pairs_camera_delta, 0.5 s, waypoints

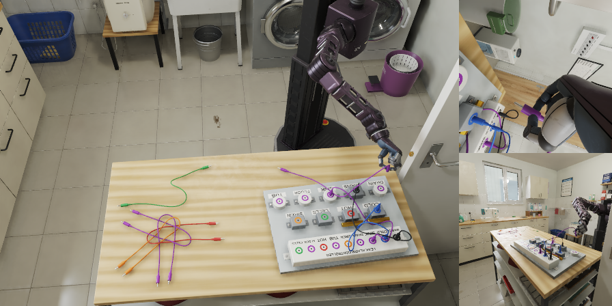R 577 64 1518, -26 96 -12, 94 22 -28, 1, tips 15 29 90, 15 47 91, 6 38 53, -9 36 47, -19 36 43. Base. Camera 1427, -3 -61 -79

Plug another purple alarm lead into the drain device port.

position x=+8 y=+42 z=+51 rotation rx=-1.9 ry=-5.2 rz=-1.3 grip=-1 thumb thumb_x=+1 thumb_y=+7 thumb_z=-3 index index_x=+1 index_y=-7 index_z=-3 middle middle_x=+0 middle_y=+0 middle_z=+0 ring ring_x=+0 ring_y=+0 ring_z=+0 little little_x=+0 little_y=+0 little_z=+0 | base forward=+0 left=+0 turn_left=+0.0
